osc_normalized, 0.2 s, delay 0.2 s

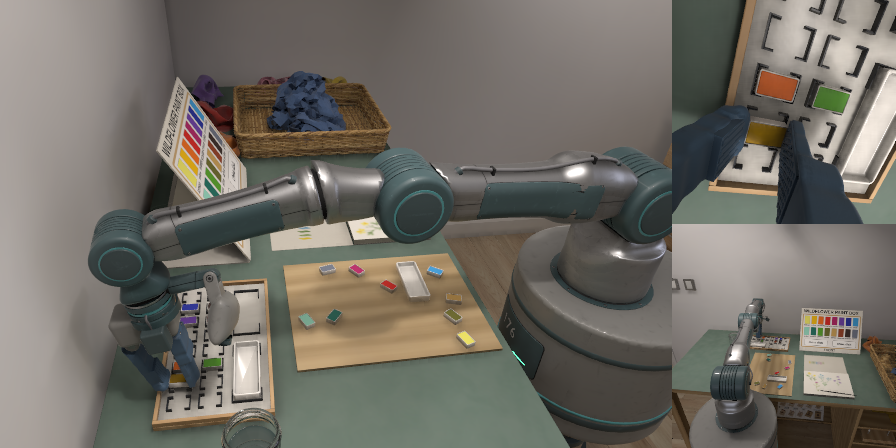R 762 77 38, -20 1 -98, -98 3 20, 28. Base. Camera 651 634 671, -16 -82 -55, -98 17 4

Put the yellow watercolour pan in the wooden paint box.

[-0.001, -0.006, -0.022, 0.000, 0.002, 0.011, 0.45, 0.000, 0.000, 0.000]
